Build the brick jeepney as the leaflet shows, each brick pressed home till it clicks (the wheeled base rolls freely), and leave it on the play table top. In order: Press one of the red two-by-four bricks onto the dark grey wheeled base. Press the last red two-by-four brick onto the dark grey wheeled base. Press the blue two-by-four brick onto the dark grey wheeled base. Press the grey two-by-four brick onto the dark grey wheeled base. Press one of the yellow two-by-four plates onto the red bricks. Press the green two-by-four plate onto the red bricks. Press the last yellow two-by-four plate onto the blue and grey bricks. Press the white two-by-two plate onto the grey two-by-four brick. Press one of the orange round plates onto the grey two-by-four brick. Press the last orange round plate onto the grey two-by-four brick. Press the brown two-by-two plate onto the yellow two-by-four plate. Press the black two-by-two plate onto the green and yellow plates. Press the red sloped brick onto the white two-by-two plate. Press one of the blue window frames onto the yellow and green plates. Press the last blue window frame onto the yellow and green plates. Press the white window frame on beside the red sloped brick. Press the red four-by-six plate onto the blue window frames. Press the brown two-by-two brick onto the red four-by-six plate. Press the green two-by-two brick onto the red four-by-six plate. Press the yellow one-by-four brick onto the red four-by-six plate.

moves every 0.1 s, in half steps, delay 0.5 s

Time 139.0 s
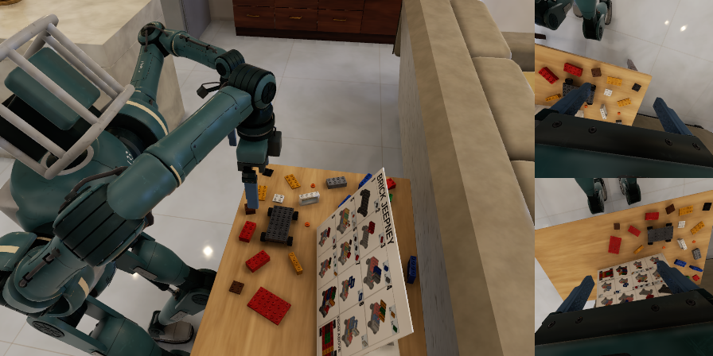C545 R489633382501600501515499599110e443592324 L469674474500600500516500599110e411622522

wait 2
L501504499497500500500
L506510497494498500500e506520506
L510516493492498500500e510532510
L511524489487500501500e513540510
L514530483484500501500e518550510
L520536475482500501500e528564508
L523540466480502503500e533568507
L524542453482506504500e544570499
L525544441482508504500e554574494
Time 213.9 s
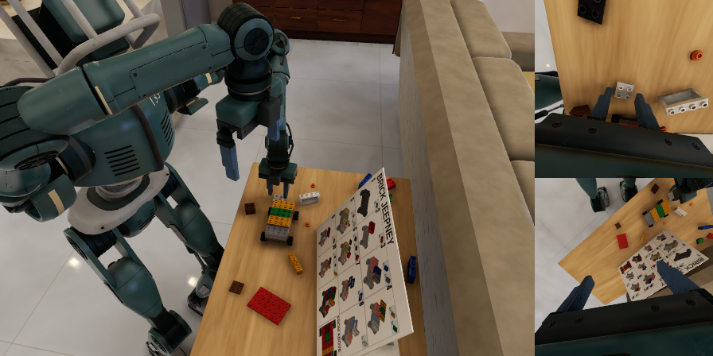C545 R489607373501600500556499583110e422566340 L498726459499600498596501471039e497631523

L500518500
L500510500
L500504500
hold
hold
L501500499500500500470
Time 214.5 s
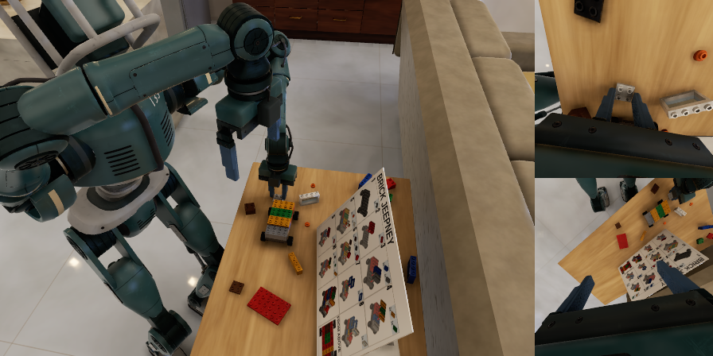C545 R489607373501600500556499583110e422566340 L498729459499600498596501471029e498632522

hold
L500500500
hold
hold
hold
L500478497
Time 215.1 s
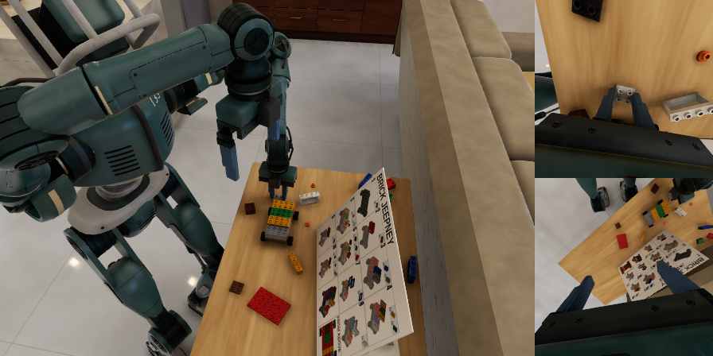C545 R489607373501600500556499583110e422566340 L498729459499600498596501471025e498632522

L500452492
L500428480
L499414467500498500500
L497412449
L496420434501496501500e538496459
L496436417501496501500
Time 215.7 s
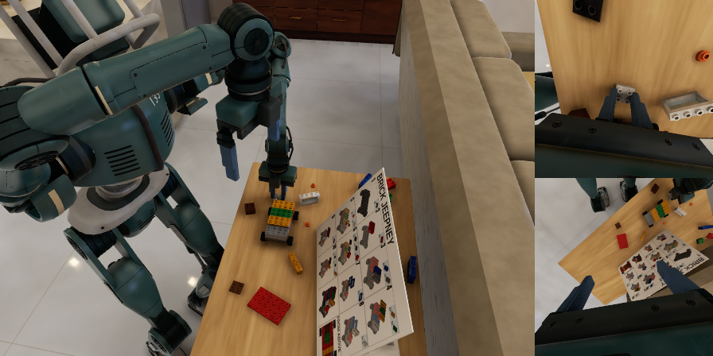C545 R489607373501600500556499583110e422566340 L498726458499600498596501471024e497630523

L497452407500496500500
L496480400500496500500
L494506401500496500500
L494538415
L497558435499498499500
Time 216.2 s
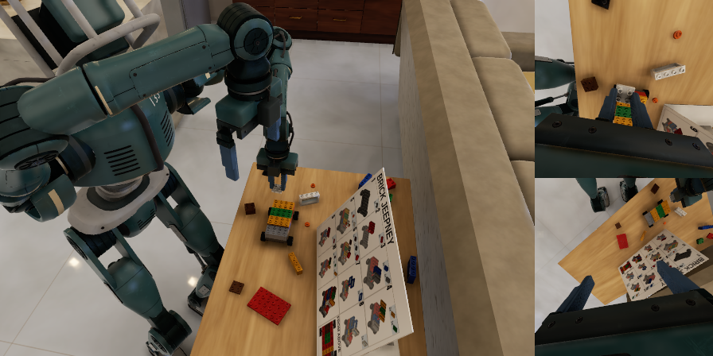C545 R489607373501600500556499583110e422566340 L497704445499600499596501473024e504628516

L499556462
L497542483497498500500
L499522496
L501506499500500500500
hold
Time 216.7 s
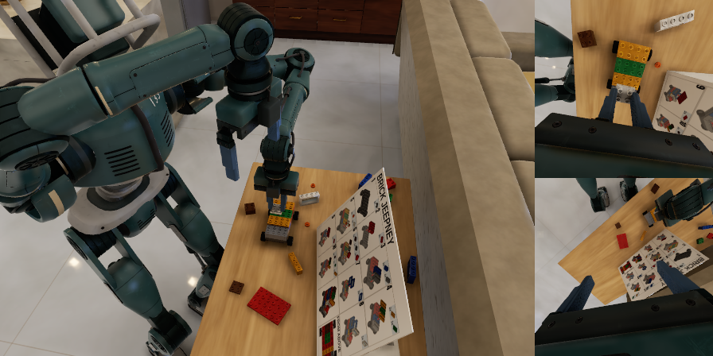C545 R489607373501600500556499583110e422566340 L496703423499600500597501475024e515634494

L500500500
hold
hold
hold
hold
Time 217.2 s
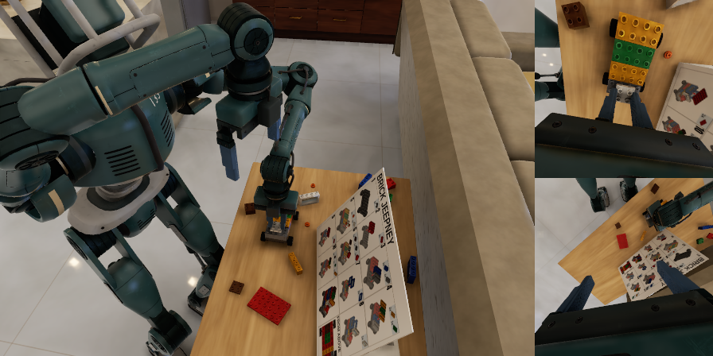C545 R489607373501600500556499583110e422566340 L496713417499600499597501476024e516639488

L500508500
L501514501
L501512501
L499508501
L499508501
L499508501
L500512500
L500518503
